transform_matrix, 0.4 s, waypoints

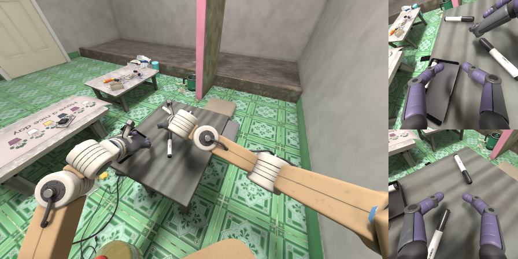R 682 -79 478, 79 6 -61, 8 -100 1, 36, tips 0 -27 146, 0 26 147. L 629 53 483, 74 -34 -58, -57 -78 -27, 36, tips 0 26 146, 0 -26 147. Camera 218 -27 884, 67 -24 -70, -33 -94 0
right matrix: 0.606 0.078 0.792 0.682 0.053 -0.997 0.058 -0.079 0.794 0.007 -0.608 0.478; gripper: 0.036; thumb: 0.000 -0.027 0.146; index: 0.000 0.026 0.147
left matrix: 0.361 -0.568 0.740 0.629 -0.533 -0.777 -0.336 0.053 0.765 -0.273 -0.583 0.483; gripper: 0.036; thumb: 0.000 0.026 0.146; index: 0.000 -0.026 0.147

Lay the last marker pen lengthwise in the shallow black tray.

right matrix: 0.484 0.415 0.771 0.781 0.221 -0.910 0.351 -0.115 0.847 0.001 -0.532 0.481
left matrix: 0.600 -0.225 0.767 0.578 -0.137 -0.974 -0.179 -0.046 0.788 0.002 -0.616 0.481
